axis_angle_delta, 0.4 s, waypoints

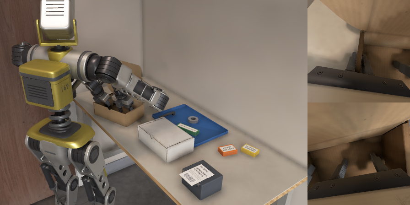R 386 -113 17, 26 -6 -96, -23 -97 0, 69. L 426 36 28, 57 -4 -82, -28 -95 -15, 17. Base. Camera -961 -825 865, 82 33 -46, 38 -93 1

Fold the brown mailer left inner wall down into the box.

right position: 0.3 0.0 -0.3; rotation: -0.09 0.98 0.17 0.4; gripper: 7.0
left position: 0.4 0.0 -0.2; rotation: -0.94 -0.21 0.25 0.8; gripper: 1.4
base: 0.0 0.0 0.0
